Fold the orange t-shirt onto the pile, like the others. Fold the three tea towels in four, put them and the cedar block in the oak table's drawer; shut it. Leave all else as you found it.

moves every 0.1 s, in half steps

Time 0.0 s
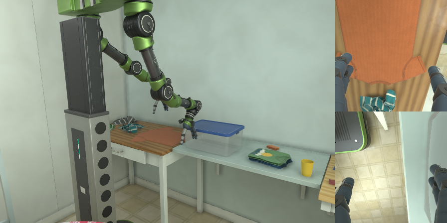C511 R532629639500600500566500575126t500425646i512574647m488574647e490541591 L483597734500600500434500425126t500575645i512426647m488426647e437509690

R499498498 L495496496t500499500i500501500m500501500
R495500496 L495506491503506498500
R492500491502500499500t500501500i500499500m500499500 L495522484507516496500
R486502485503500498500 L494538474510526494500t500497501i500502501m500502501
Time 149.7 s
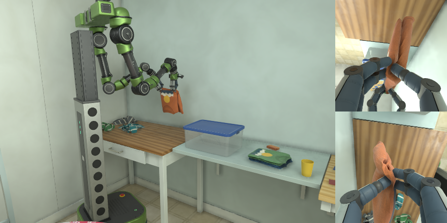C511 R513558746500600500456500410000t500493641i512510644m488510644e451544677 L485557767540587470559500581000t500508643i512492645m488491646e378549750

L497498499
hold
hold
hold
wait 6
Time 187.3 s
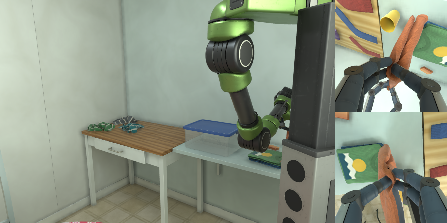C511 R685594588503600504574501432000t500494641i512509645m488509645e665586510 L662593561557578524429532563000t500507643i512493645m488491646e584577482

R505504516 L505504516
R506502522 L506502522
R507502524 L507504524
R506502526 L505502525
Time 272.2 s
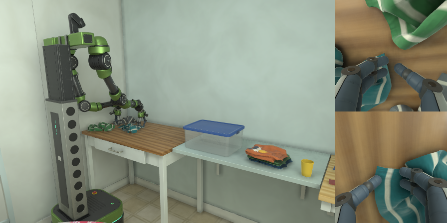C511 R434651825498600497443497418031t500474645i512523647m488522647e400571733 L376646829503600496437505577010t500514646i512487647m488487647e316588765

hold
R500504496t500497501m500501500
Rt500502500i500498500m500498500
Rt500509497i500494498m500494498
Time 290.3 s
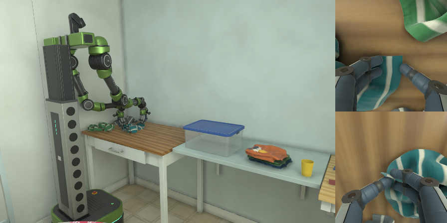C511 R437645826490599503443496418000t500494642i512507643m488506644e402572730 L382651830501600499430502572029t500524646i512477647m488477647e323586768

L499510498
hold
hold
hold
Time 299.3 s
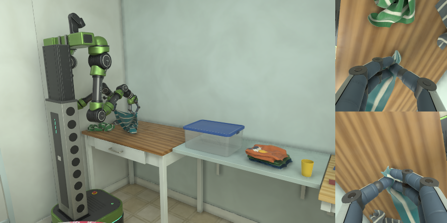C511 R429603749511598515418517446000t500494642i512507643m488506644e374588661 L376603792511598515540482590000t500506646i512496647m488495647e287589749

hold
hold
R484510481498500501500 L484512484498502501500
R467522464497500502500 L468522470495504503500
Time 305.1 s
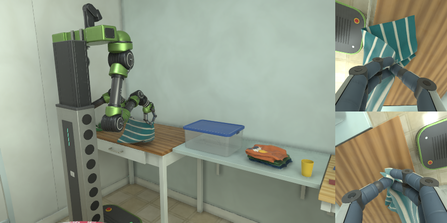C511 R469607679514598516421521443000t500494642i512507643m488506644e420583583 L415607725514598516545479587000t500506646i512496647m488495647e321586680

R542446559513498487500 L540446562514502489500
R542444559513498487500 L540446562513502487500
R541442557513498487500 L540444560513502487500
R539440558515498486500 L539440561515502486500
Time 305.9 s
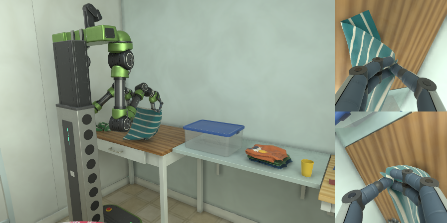C511 R483587699528590532426542447000t500494642i512507643m488506644e427589603 L428587746528590532542458581000t500506645i512496647m488495647e339589683

R536426553519500484500 L534426557517500485500
R536424553519500484500 L533422555517500485500
R536420553519500484500 L533420555517500485500
R536418553517500485500 L535420554519500484500
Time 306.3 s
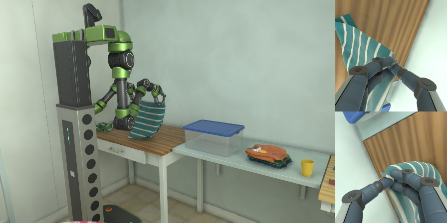C511 R489575709535584541431553451000t500494642i512507643m488506644e431590614 L435575756535585540538448576000t500506645i512495647m488495647e348590687

R535418551517500485500 L534420552519500484500
R534418549517500485500 L535418551519500484500
R536418548517500485500 L534416549517500485500t500474484
R536418548517500485500 L534416549517500485500
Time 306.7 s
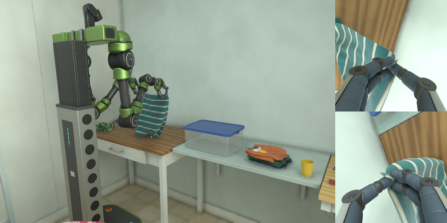C511 R495561717542577549435563456000t500494641i512507643m488506644e436589625 L441562765542577548534437570000t500506645i512495647m488495647e358589693

R536418548517500485500 L534416549517500485500
R535416547517500485500 L534416549515498486500
R534414545517500485500 L535414547515498486500
R536412544515500486500 L534412545515500486500
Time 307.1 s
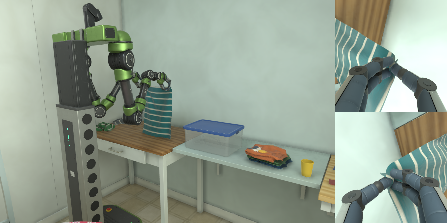C511 R502548726547569555441571462000t500494641i512507643m488506644e441587637 L447548773547569555528429565000t500506645i512495647m488495647e368587700

R536412544515500486500 L534412545518500487500
R535410542515500486500 L531412544518500487500
R533414539515502486500 L531416540515500486500
R523436526511502491500 L521438527
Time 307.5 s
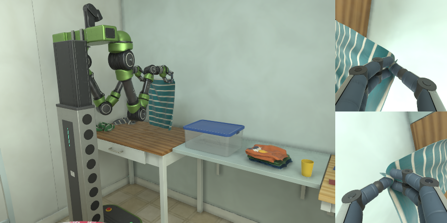C511 R507535733552561560446577468000t500494641i512507643m488506644e447583648 L452535780552561560523423559000t500506645i512495647m488495647e377583707

L511464514506500494500
R502486503503500498500
R499496498
hold
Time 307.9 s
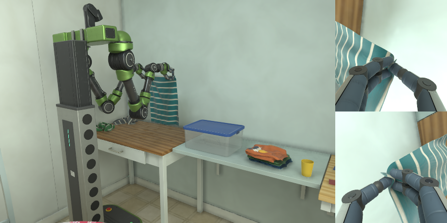C511 R509529736554557562448580471000t500494641i512507643m488506644e448581651 L455529783554557562521420556000t500506645i512495647m488495647e380581709

hold
hold
hold
hold
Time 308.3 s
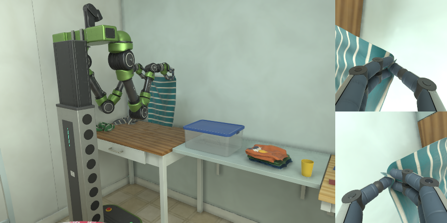C511 R509529736554557562448580471000t500494641i512507643m488506644e448582651 L455529783554557562521420556000t500506645i512495647m488495647e380581709

hold
hold
hold
hold
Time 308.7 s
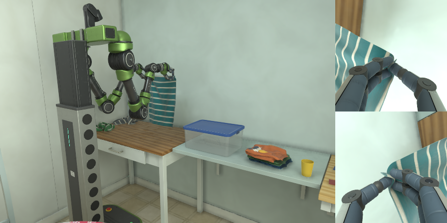C511 R509529735554557562448580471000t500494641i512507643m488506644e448582651 L455529783554557562521420556000t500506645i512495647m488495647e380581709

hold
hold
hold
hold
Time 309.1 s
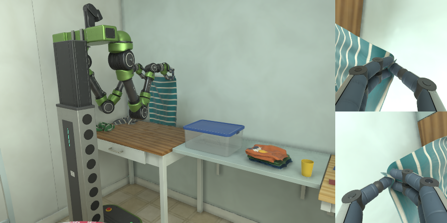C511 R509529736554557562448580471000t500494641i512507643m488506644e448582651 L455529783554557562521420556000t500506645i512495647m488495647e380581709

hold
hold
hold
R502522496499500503500 L502524496497500502500
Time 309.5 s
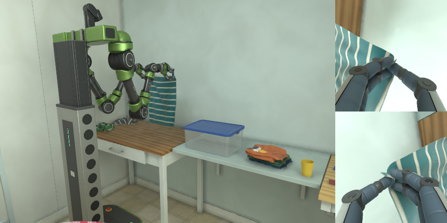C511 R509529736554557562448580471000t500494641i512507643m488506644e448582651 L455529783554557562521420556000t500506645i512495647m488495647e380581709

R506548494497502507500 L506548494496500505500
R509568492495502508500 L508566493494500506500
R511570491493502509500 L509570492492500507500
R509566492493502509500 L509566492492500507500
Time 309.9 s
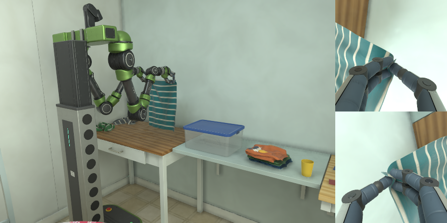C511 R511537735552560561445578470000t500494641i512507643m488506644e447584646 L456537782552560561523422558000t500506645i512495647m488495647e376583706

R508564490494504510500 L508564490492500507500
R501560483492504510500 L501560483491500508500
R494554474492502510500 L492556475489500509500
R481550460490502511500 L479550461487500510500
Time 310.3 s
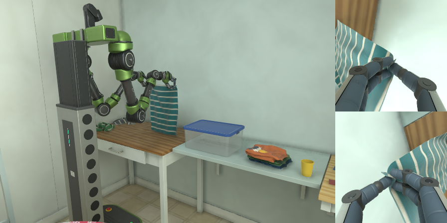C511 R512549733549566557440573468000t500494641i512507643m488506644e445585641 L457549780549566557526427562000t500506645i512495647m488495647e373585703

R472548449488502512500 L470548450487500510500
R465546442488502512500 L463546443487500510500
R462546441488502512500 L460546440488500512500
R462546444488502512500 L460544445488500512500
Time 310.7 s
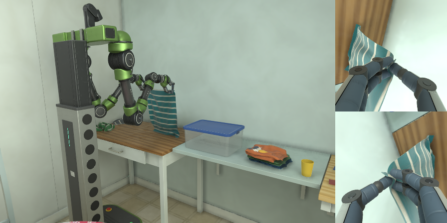C511 R507557724545572552435567464000t500494641i512507643m488506644e441588633 L452557771545572552530433567000t500506645i512495647m488495647e367587698

R462546448487502513500 L462546448487500513500
R463544450487502513500 L464546452486500511500
R466544451487502513500 L465546453486500511500
R466544451487502513500 L464544452486500511500
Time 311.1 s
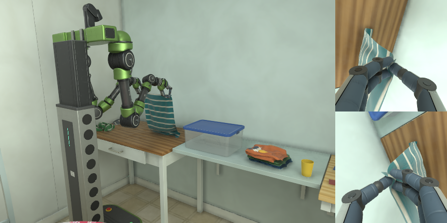C511 R500565716541579546430560460000t500494641i512507643m488506644e437589626 L446565763540579546535440572000t500506645i512495647m488495647e360589694

R464544452487502513500 L461544451487500513500
R463544450487502513500 L461542451488500512500
R464542452488502512500 L462542453488500512500
R464544452488500512500 L463542454486500511500
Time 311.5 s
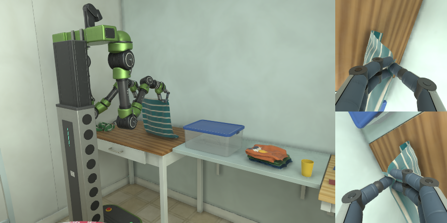C511 R495572708535584540426552457000t500494641i512507643m488506644e433590619 L440572755535584541538448576000t500506645i512495647m488495647e354590690

R463542454488500512500 L463542454486500511500
R463542454487502513500 L463544454486500511500
R463542454487502513500 L463542454487500513500
R463542454487502513500 L463542457487500513500
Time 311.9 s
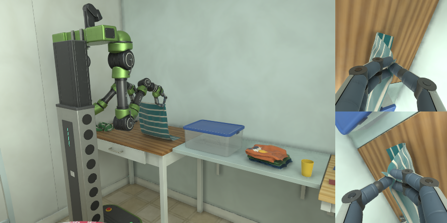C511 R489580700530589534423543454000t500494641i512507643m488506644e430590611 L434580748530589534541456580000t500506645i512495647m488495647e347590687

R464542456487502513500 L463542457487500513500
R465542458488502512500 L464542459487500510500
R465542458487500510500 L464542459487500510500
R466542459487500510500 L465542461487500510500
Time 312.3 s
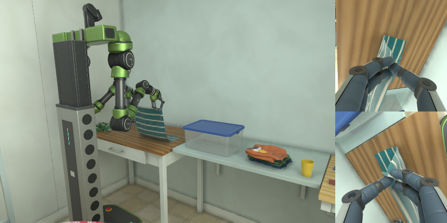C511 R483587693524593528420535452000t500494641i512507643m488506644e427589604 L428587741524593527544465583000t500506645i512496647m488495647e341590684

R466542459487500510500 L465542461488500512500
R466542459489500509500 L465542461490500511500
R466540459489500509500 L465542461490500511500
R466542459489500509500 L466540462489500509500
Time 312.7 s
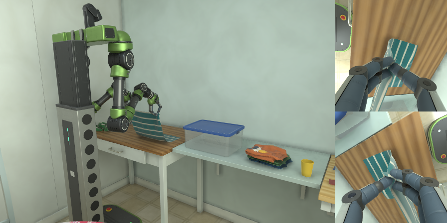C511 R477594687519596521418527449000t500494641i512507643m488506644e424588597 L422594734518596521546473585000t500506645i512496647m488495647e334589682

R467540461488500512500 L467540461487500510500
R468542463488500512500 L468540463487500510500
R468540463488500512500 L467542464487500510500
R468542463489500509500 L467542464489500509500
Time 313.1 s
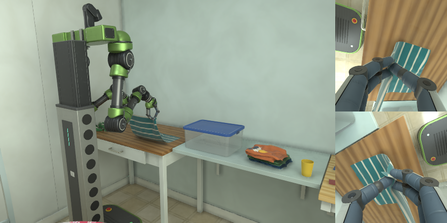C511 R472601681513598515417519448000t500494641i512507643m488506644e422586590 L417601728513598514547481586000t500506645i512496647m488495647e328588681

R468540463489500509500 L467542464489500509500
R470540465489500509500 L468540463489500509500
R472538465489502509500 L471538466490500511500
R480528475 L479526477492500507500
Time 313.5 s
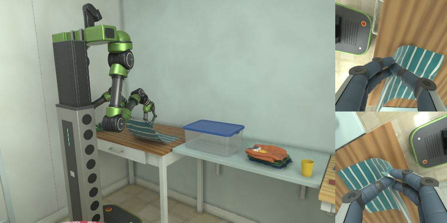C511 R467608675508599509416511447000t500494641i512507643m488506644e421584584 L412608722508599509548489587000t500506645i512496647m488495647e322586680

L488516488
R497504495498500501500
L499500498
hold
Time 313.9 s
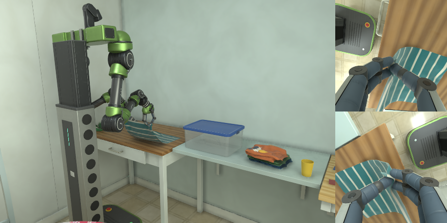C511 R465610673506600507416509447000t500494641i512507643m488506644e420583583 L410610720506600507548491587000t500506645i512496647m488495647e321586679

hold
hold
R491498489494500506500 L489500490494500506500
R480498479489500509500 L480500479488500512500
R473500470485500514500 L473500470485500514500
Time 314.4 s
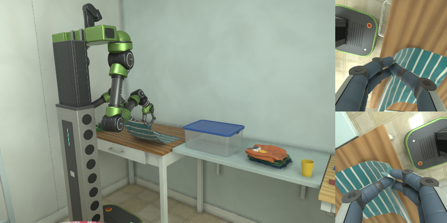C511 R465610672505600505416507447000t500494641i512507643m488506644e420584583 L410610720505600505548493587000t500506645i512496647m488495647e321586680

R470500465483500515500 L471498466483500515500
R468500463481500516500 L470498465483500515500
R470500462481500516500 L470498465481500516500
R470500465481500516500 L470500465481500516500
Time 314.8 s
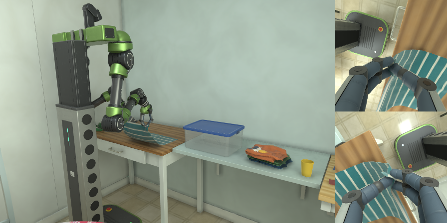C511 R459610666496600495416494447000t500494641i512507643m488506644e421584583 L404610713496600495548507587000t500506645i512496647m488495647e322586680

R473498467483500515500 L471500466483500515500
R479498477487500510500 L478500476487500510500
R487498487
hold
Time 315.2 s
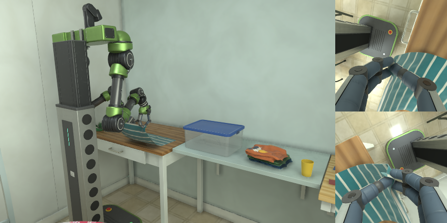C511 R455610662489599487416484448000t500494641i512507643m488506644e421584584 L401610709489599487548517586000t500506646i512496647m488495647e322586680

hold
hold
hold
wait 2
R516494516505500497500 L515492517505500497500
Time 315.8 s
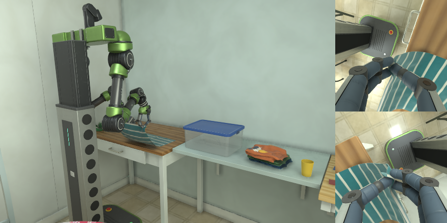C511 R455610661489599487416484448000t500494641i512507643m488506644e421584584 L400610709489598487547517586000t500506646i512496647m488495647e322586680

R532486534509500492500 L530486535510500494500
R545484548513500490500 L543482549513500490500
R549484555513500487500 L546486554514500489500
R549488555513500487500 L547488556513500487500
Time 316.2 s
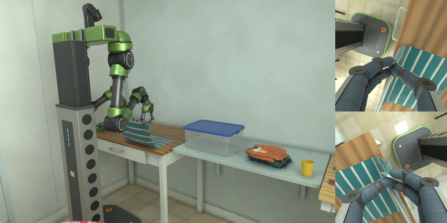C511 R462607669494600493416492447000t500494641i512507643m488506644e422586590 L407607716494600493548509587000t500506646i512496647m488495647e328588681

R548490553513500487500 L546492554513500487500
R547494551513500487500 L546494554513500487500
R547496551513500487500 L548496553514500489500
R548502553511500491500 L548500553513500490500
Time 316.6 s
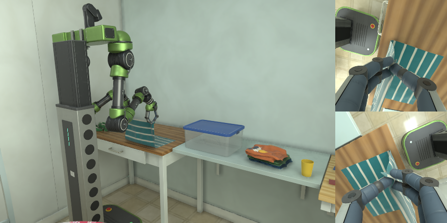C511 R470606678501600501416501446000t500494641i512507643m488506644e423588596 L416607725501600500548499588000t500506645i512496647m488495647e334589682

R549504555508500493500 L549504555
R551510554 L549512555
R551516554504500495500 L549516555503500498500
R551522554 L549522555503500498500
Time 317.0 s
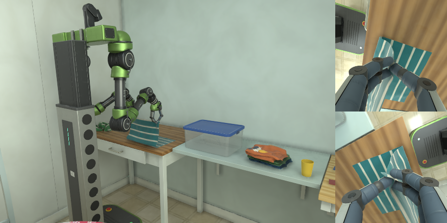C511 R479608687503600503416505446000t500494641i512507643m488506644e426589605 L424609735503600503548496587000t500506645i512496647m488495647e342590684

R548526553 L548524553
R546526549503500498500 L544528550502500496500
R544528546 L542530547502500496500
R540532544 L540532544
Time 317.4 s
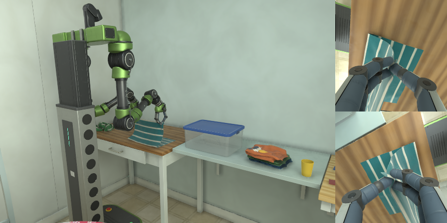C511 R487613696504600505416506446000t500494641i512507643m488506644e430590613 L432613743504600504548494587000t500506645i512496647m488495647e349590688

R539536542 L539536542502500499500
R538542540500500500500 L538542540500500500500
R537546538498500501500 L535546539498500501500
R536550537498498501500 L533550536
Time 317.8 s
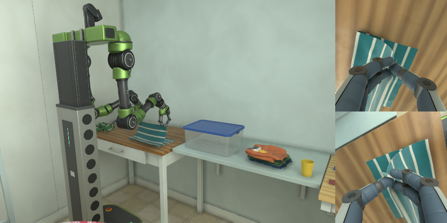C511 R493620703504600504416505446000t500494641i512507643m488506644e434590619 L438620750504600504549495587000t500506645i512496647m488495647e355590691

R532552534498498501500 L532552534498498501500
R530550531498498501500 L528552532
R526550529 L526550529499500503500
R524546525498500501500 L523550526
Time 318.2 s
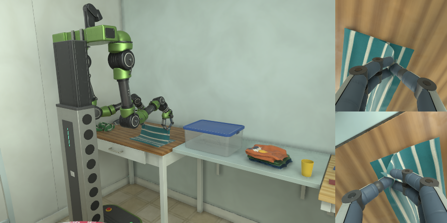C511 R498629708503600503416504445000t500494641i512507643m488506644e437589624 L443629756502600503548496588000t500506645i512496647m488495647e360589694

R521546523498500501500 L521546523498500501500
R517544520498498501500 L517546520497500502500
R516544519498498501500 L517544520
R515542517498498501500 L514544520
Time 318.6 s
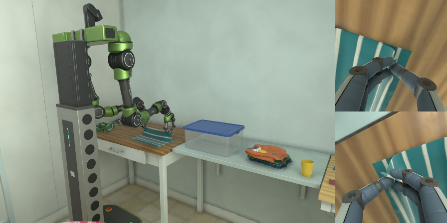C511 R501636712502600502417502445000t500494641i512507643m488506644e439589628 L447637759501600501548498588000t500506645i512496647m488495647e364588697

R514540515498500501500 L512542516498500501500
R512538512498500501500 L510538513498500501500
R511534510498500501500 L508534509
R507532508 L507532508
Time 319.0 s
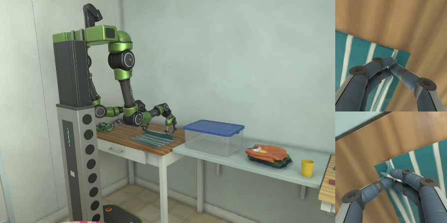C511 R503642714501600500417501444000t500494641i512507643m488506644e441588631 L448643761500600500548500588000t500506645i512496647m488495647e367587699

R506530506 L505528509
R505526504 L503526505
R504522502 L502522503
L501514502500500500500
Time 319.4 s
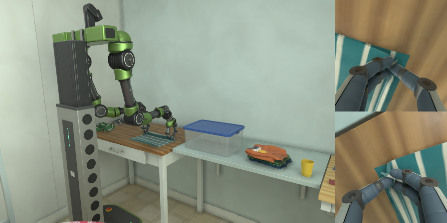C511 R504648715501600500417501444000t500494641i512507643m488506644e442588632 L450648763500600500548500587000t500506645i512496647m488495647e368587700

hold
L497502499
hold
R497500499 L497500499
hold
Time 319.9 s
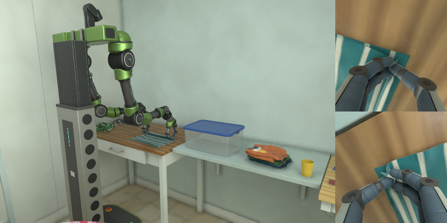C511 R504648715501600500417501444000t500494641i512507643m488506644e443588633 L450648763500600500548500587000t500506645i512496647m488495647e368587700

hold
R492484491 L492486491
R483466480 L482466481
R473446467500502500500 L472446468
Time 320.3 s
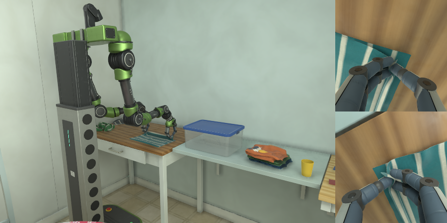C511 R503645714501600500417501444000t500494641i512507643m488506644e442588631 L448646761500600500548500588000t500506645i512496647m488495647e367587699

R466436459 L464436459
R461430454 L458430453
R456428450 L455428448
R453424444 L450424444
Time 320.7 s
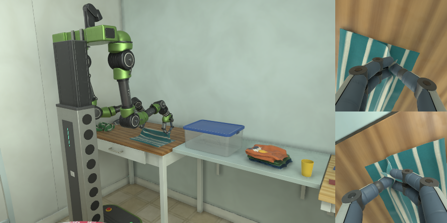C511 R497634706501600501416501445000t500494641i512507643m488506644e437589624 L442634754501600500548499587000t500506645i512496647m488495647e360589695

R447422439 L447422439
R445422435 L443422436
R444424433 L443424436
R445428435 L444428438
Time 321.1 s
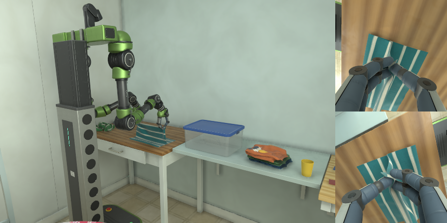C511 R488621696501600501416501445000t500494641i512507643m488506644e432590615 L433622743501600500548499588000t500506645i512496647m488495647e352590689

R447432439500500500500 L447432439500500500500
R448436440502500499500 L448436440502500499500
R451438441 L449438442
R453446444502500499500 L451446445502500499500
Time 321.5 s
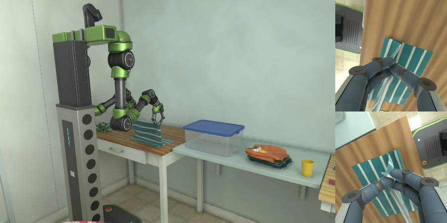C511 R479611687502600502417502445000t500494641i512507643m488506644e427589607 L425611734502600501548498587000t500506645i512496647m488495647e344590685

R455456448501500497500 L455456448502500499500
R456470450 L456472450
R459482450498500501500 L458482453498500501500
R462490455498500504500 L461490458498500504500
